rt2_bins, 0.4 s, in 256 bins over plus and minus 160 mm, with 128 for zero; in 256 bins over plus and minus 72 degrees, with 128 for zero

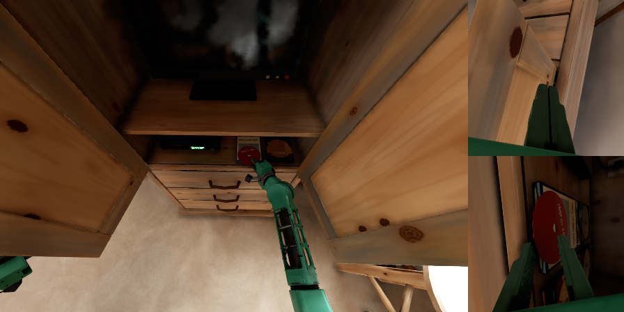R 679 5 849, 75 47 -47, 40 25 88, 30. L 227 575 936, 80 -32 -50, 37 93 0, 0. Base. Head 12 56. Camera 269 15 1502, 55 12 -83, 21 -98 0

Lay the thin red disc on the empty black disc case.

0 145 144 139 128 128 128 181 128 128 128 128 128 128 255 128 128 128 128 128
